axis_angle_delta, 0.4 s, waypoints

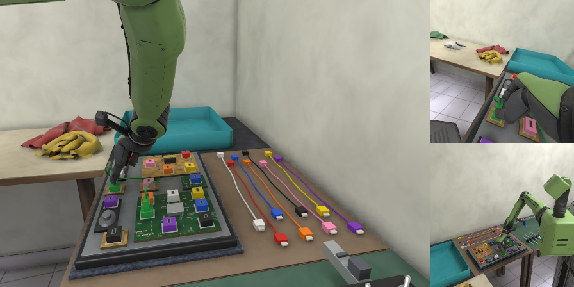R 344 -263 74, -17 38 -91, 84 54 7, 5, tips 17 34 124, 16 62 125, 7 45 63, -10 43 56. Base. Camera -153 -702 359, 89 33 -32, 35 -94 -1

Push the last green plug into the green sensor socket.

position: -0.2 -0.4 -0.2; rotation: 0.83 -0.55 -0.01 2.2; gripper: 0.0; thumb: 0.2 3.3 -1.6; index: 0.6 -3.4 -1.7; middle: 0.0 0.0 0.0; ring: 0.0 0.1 -0.1
base: 0.0 0.0 0.0
